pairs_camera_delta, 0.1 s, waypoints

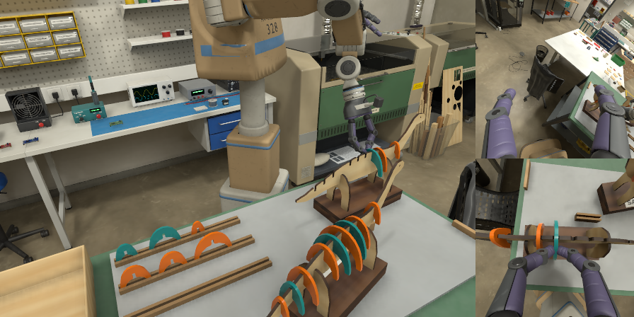R 371 -27 911, 24 97 7, -89 25 -39, 0, tips 0 -7 145, 0 9 146. L 540 -506 1216, 64 71 -29, -45 4 -89, 126, tips 0 75 146, 0 -74 147. Base. Camera 619, -6 -87 -49

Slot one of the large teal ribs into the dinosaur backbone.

R: position x=+0 y=+0 z=+0 thumb thumb_x=+0 thumb_y=+5 thumb_z=-3 index index_x=+0 index_y=-10 index_z=-5 | L: position x=+0 y=+0 z=+0 rotation rx=+0.0 ry=+0.0 rz=-0.1 | base forward=+0 left=+0 turn_left=+0.0
